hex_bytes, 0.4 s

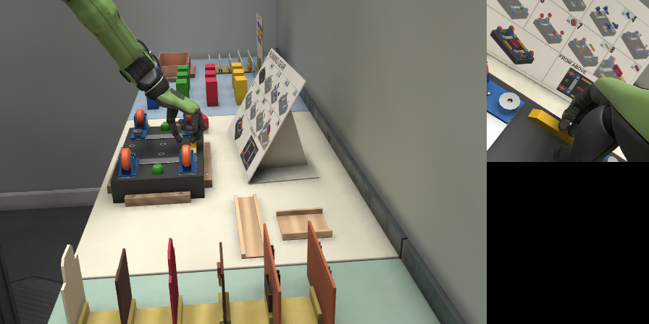R -162 480 1290, 0 100 1, 100 0 7, 20, tips 15 29 124, 24 63 125, 7 63 125, -10 40 66. Base. Camera 566, -1 39 92, 100 3 0

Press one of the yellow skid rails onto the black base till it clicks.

7EA7D78988157FD803C72800800800800800800800800800800800800800800800
